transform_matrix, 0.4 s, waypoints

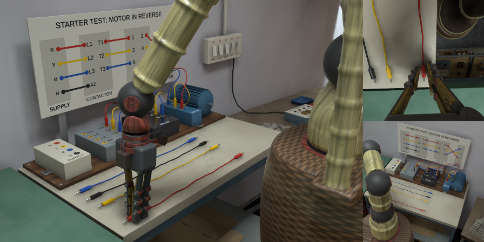R 391 320 21, 0 7 -100, -100 0 0, 20. Base. Camera -239 847 561, 63 -69 -35, -74 -67 -1
matrix: 0.005 -1.000 0.003 0.391 -0.998 -0.005 0.067 0.320 -0.067 -0.004 -0.998 0.021; gripper: 0.020
base: 0.000 0.000 0.000

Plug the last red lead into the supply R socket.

matrix: 0.003 -1.000 0.001 0.391 -0.998 -0.003 0.066 0.319 -0.066 -0.001 -0.998 0.019; gripper: 0.000
